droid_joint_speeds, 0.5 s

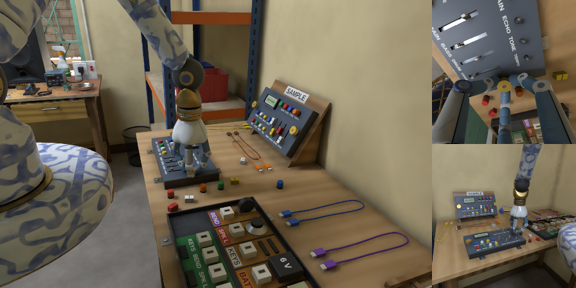R joints -56 45 -38 120 53 34 29, 418 160 41, 0 0 -100, 64 -77 0, 18, tips 0 -18 145, 17 8 146, -11 10 144. Torso joints 574. Base. Camera 269 -465 426, 30 85 -43, 95 -32 1

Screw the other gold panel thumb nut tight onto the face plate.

[-0.16, 0.10, -0.21, 0.00, 0.22, 0.13, 0.92, 0.98, 0.000, 0.000, 0.000, -0.004, 0.007, -0.001, -0.005, -0.007, 0.001, -0.003, 0.000, 0.000, 0.000]
